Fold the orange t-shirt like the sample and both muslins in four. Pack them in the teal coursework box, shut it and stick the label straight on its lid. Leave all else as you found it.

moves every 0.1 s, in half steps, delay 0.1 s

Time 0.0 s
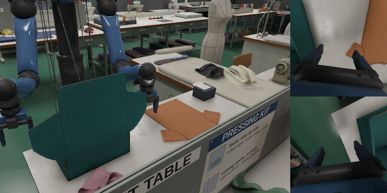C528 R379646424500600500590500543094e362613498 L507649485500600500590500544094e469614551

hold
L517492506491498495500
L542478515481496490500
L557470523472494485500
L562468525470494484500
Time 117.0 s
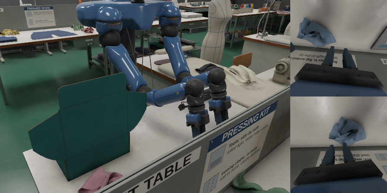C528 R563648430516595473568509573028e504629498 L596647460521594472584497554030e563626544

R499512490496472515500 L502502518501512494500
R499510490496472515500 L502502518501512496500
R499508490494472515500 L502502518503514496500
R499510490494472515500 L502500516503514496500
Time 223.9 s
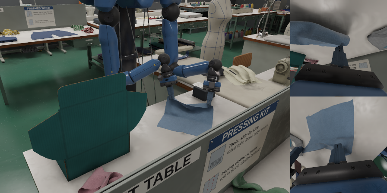C528 R547654539525592470410534529001e459632550 L596654522484583447594497466001e551631605

R503506510 L503506510
L500502502500500500500
hold
hold
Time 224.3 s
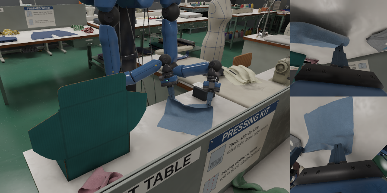C528 R548655541524592471410533529001e460632550 L597656524483582446594497466001e550631607

hold
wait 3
L500498500
R495496489 L497496490502500500500
R488492471 L490492471508498497500
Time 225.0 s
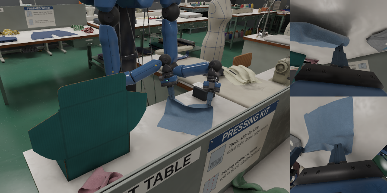C528 R547655541524592471410533529001e460632550 L597656524483583446594497466001e550631607

R485490460500502502500 L484490456511498495500
R482490454 L482488452513498494500
R482494450502500504500 L482494452516498496500
R479504446507502507500 L481506446517500494500
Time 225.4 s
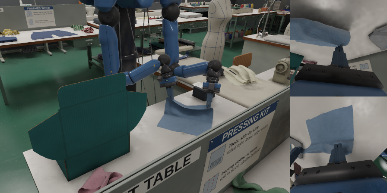C528 R544653533523593471410532530001e458632549 L594654516486587453594497467001e553630601

R477512442509502509500 L479514442521502493500
R476516438509502511500 L479514442521502493500
R476522440509502511500 L479520444521500491500
R479532448511502511500 L480532450521500493500
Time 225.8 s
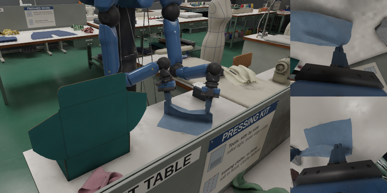C528 R539656521517596477408524532001e458632549 L590656504490594466594497466001e557627588

R480540452511502511500 L480540454522500495500
R480542452512502513500 L480542456521502493500
R483542458511502511500 L483542460519502494500
R486542468511502509500 L488540469516500496500
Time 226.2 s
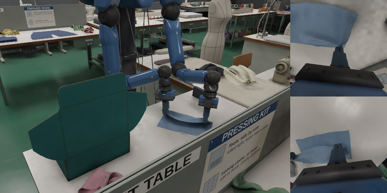C528 R535664509508599486407512535001e461632547 L586664493495598483593499465001e558622575

R489542475511500509500 L491540475512500497500
R489542477509500507500 L491542477510500497500
R492532483507502505500 L494532483508500499500
L497514492
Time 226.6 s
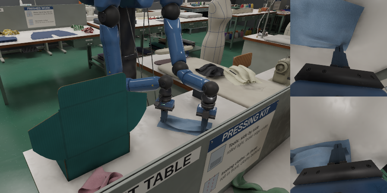C528 R532674503502600494407504537001e463632545 L583674487498600493593500464001e559617566

hold
hold
hold
hold
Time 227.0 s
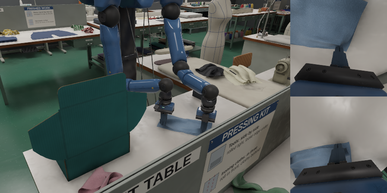C528 R532675502500600496407502537001e464631545 L583676486498600495593501464001e559616564

R498508496500500502500 L498506496
R497514492 L493514493502500498500
R497514490502500502500 L493516493
R497514490 L493514493
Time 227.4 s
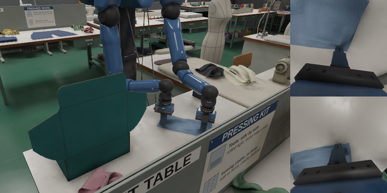C528 R531677501500600496407501537001e464631544 L582677485498600496593500464001e559615564

R497512494500500502500 L495510495
R500508498 L498506498502500500500
R500506498 L498506500
R500506498500500500511 L500506500500500500511
